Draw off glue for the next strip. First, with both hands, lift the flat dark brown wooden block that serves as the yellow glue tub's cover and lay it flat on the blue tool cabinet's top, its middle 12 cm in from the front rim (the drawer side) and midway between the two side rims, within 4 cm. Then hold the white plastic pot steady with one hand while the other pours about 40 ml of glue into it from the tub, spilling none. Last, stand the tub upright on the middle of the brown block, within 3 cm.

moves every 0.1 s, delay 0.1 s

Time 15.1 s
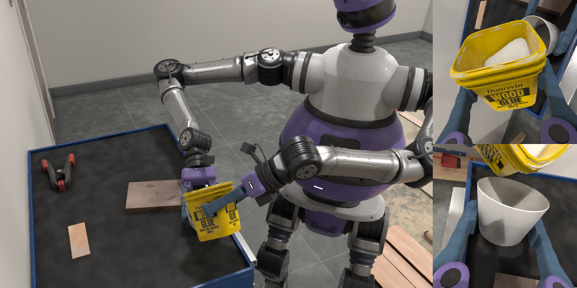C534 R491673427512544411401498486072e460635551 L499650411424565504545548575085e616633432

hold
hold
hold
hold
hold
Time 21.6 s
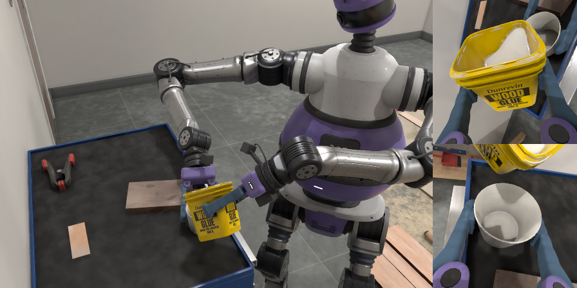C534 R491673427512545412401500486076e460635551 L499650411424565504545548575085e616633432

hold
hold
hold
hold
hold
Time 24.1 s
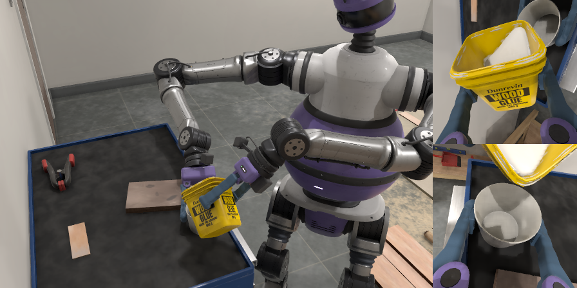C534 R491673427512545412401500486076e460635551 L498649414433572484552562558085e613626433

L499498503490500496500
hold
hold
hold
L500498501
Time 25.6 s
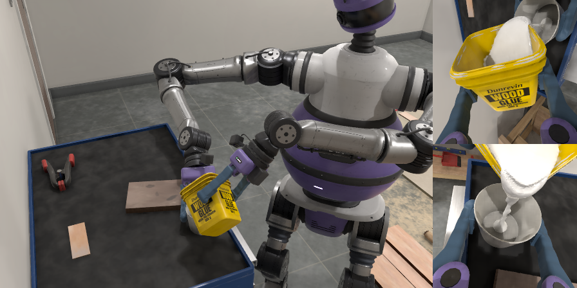C534 R491673427512545412401500486076e460635551 L498648415435573477555565553085e612624434

hold
hold
hold
hold
hold
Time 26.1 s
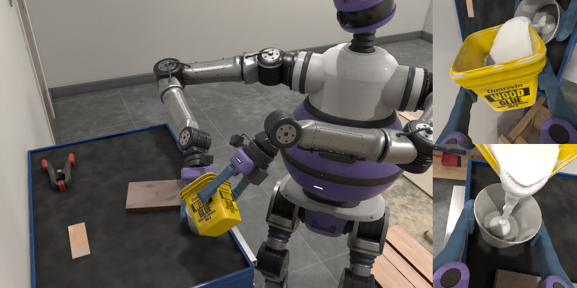C534 R491673427512545412401500486076e460635551 L498648415435573477555565553085e612624434

hold
hold
hold
hold
hold
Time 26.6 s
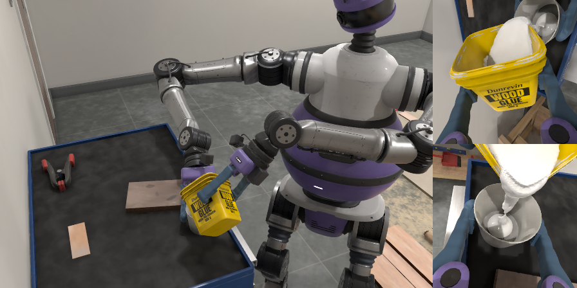C534 R491673427512545412401500486076e460635551 L498648415435573477555565553085e612624434

hold
hold
hold
hold
hold
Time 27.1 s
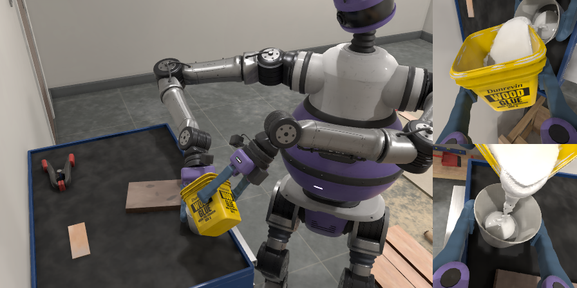C534 R491673427512545412401500486076e460635551 L498648415435573477555565553085e612624434

hold
hold
hold
hold
hold
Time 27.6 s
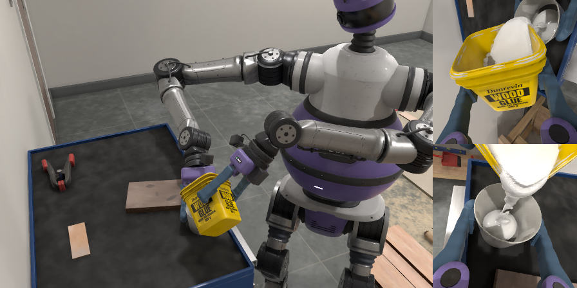C534 R491673427512545412401500486076e460635551 L498648415435573477555565553085e612624434

hold
hold
hold
hold
hold
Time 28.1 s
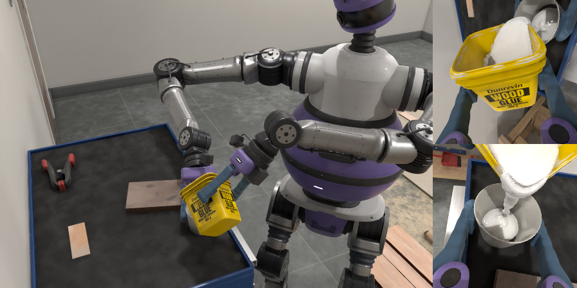C534 R491673427512545412401500486076e460635551 L498648415435573477555565553085e612624434

hold
hold
hold
hold
hold
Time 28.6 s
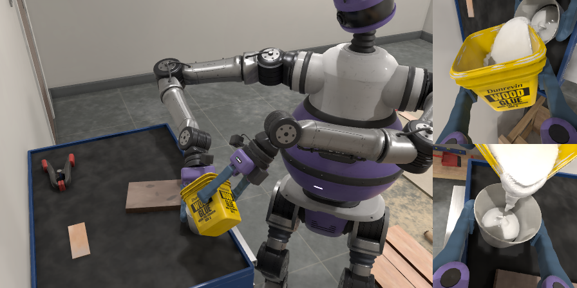C534 R491673427512545412401500486076e460635551 L498648415435573477555565553085e612624434

hold
hold
hold
L501500500505500503500
L501500499511500505500
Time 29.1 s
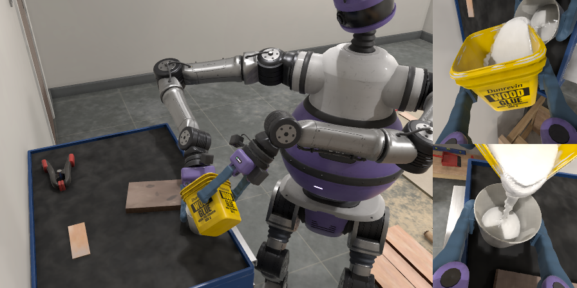C534 R491673427512545412401500486076e460635551 L498649415434572480554564555085e612625434

L501500498513500506500
L501500498513500506500
L501500498512500505500
L501500499512500505500
L500499500507500504500
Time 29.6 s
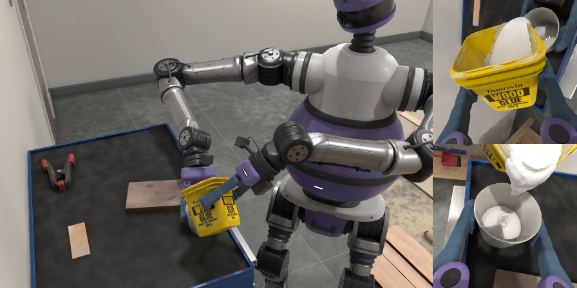C534 R491673427512545412401500486076e460635551 L498649414427568497548554569085e615630433

hold
L500499500500500500500
L501499500
hold
hold
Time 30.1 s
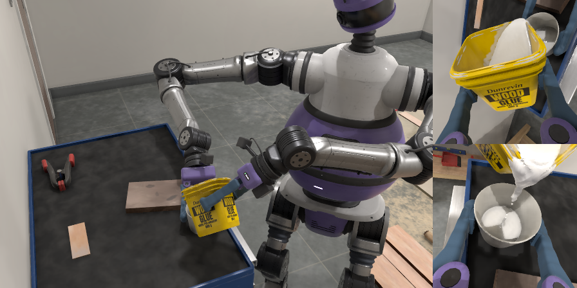C534 R491673427512545412401500486076e460635551 L498649414426568499547553570085e615631432

L500499500
hold
hold
hold
hold
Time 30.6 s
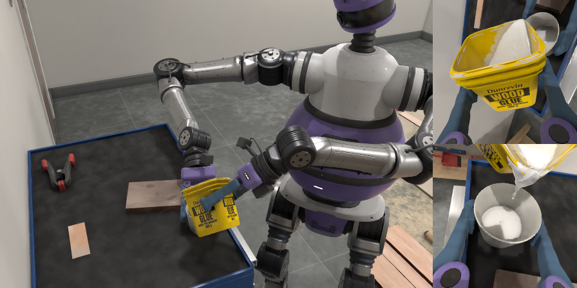C534 R491673427512545412401500486076e460635551 L498649414426568499547553570085e615631432

hold
hold
hold
hold
hold
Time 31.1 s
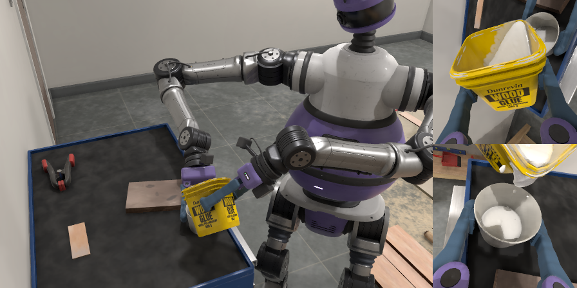C534 R491673427512545412401500486076e460635551 L498649414426568499547553570085e615631432

hold
hold
hold
hold
hold
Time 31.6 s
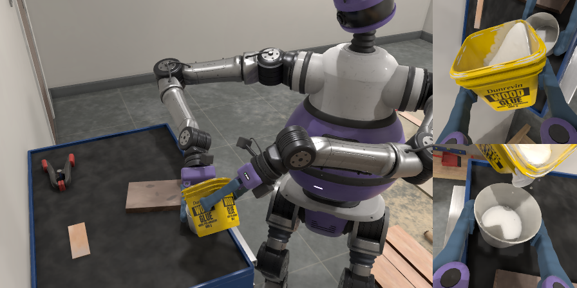C534 R491673427512545412401500486076e460635551 L498649414426568499547553570085e615631432

hold
hold
hold
hold
hold
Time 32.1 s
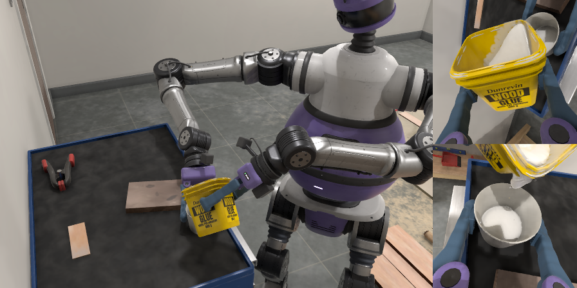C534 R491673427512545412401500486076e460635551 L498649414426568499547553570085e615631432

hold
hold
hold
hold
hold
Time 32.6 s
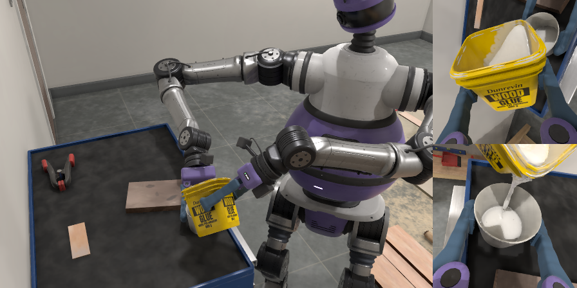C534 R491673427512545412401500486076e460635551 L498649414426568499547553570085e615631432

hold
hold
hold
hold
hold
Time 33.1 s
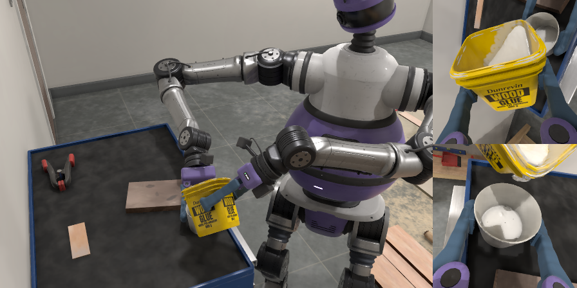C534 R491673427512545412401500486076e460635551 L498649414426568499547553570085e615631432

hold
hold
hold
hold
hold
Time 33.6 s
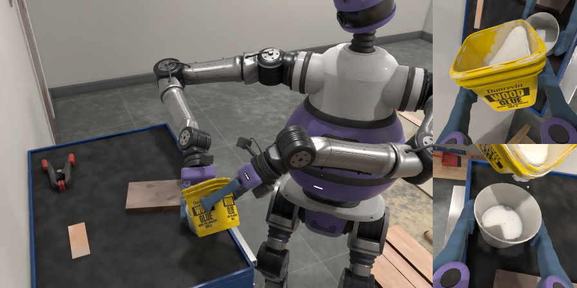C534 R491673427512545412401500486076e460635551 L498649414426568499547553570085e615631432

hold
hold
hold
hold
hold
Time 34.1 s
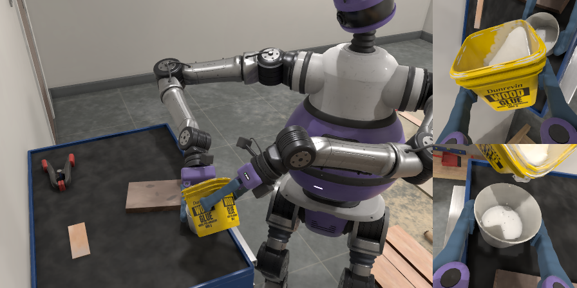C534 R491673427512545412401500486076e460635551 L498649414426568499547553570085e615631432

hold
hold
hold
hold
hold
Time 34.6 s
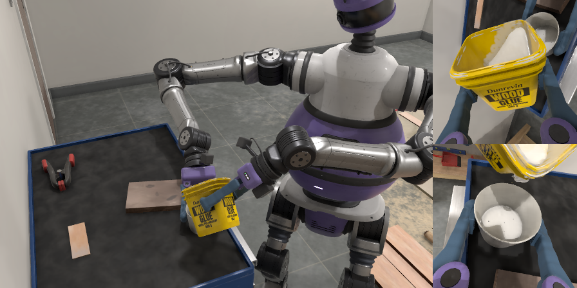C534 R491673427512545412401500486076e460635551 L498649414426568499547553570085e615631432

hold
hold
hold
hold
hold
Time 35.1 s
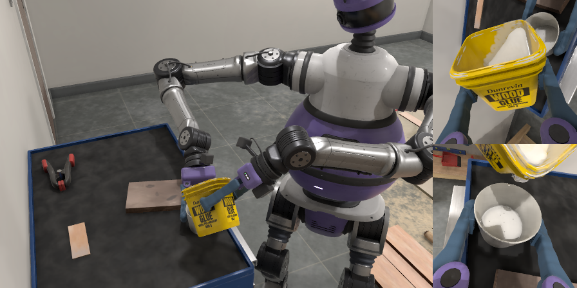C534 R491673427512545412401500486076e460635551 L498649414426568499547553570085e615631432

hold
hold
hold
hold
hold
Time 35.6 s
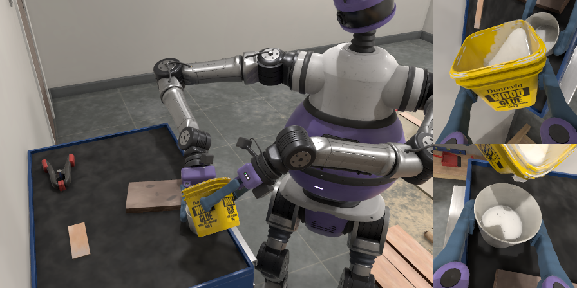C534 R491673427512545412401500486076e460635551 L498649414426568499547553570085e615631432

hold
hold
hold
hold
hold
